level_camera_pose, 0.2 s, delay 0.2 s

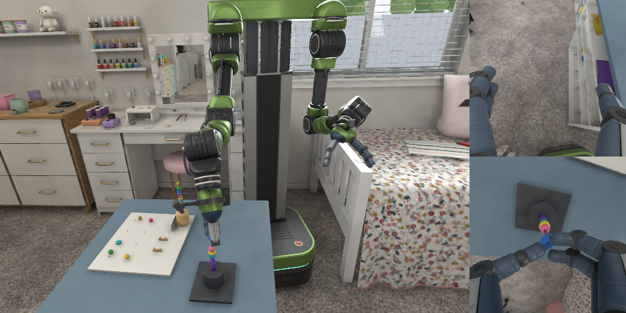R -68 463 548, 0 100 10, -20 -9 98, 3, tips 0 -11 129, 12 12 131, -12 7 130. L 380 413 857, -3 64 -77, -100 0 4, 126, tips 0 75 145, 12 -74 147, -12 -74 147. Camera 1333, -1 40 92, 100 3 0
R483616387500600510480491598003t500500500i500500500m500500500 L595603464497564423400500504126t500500500i500500500m500500500

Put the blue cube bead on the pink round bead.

R483622387500600510480491598002i500500499
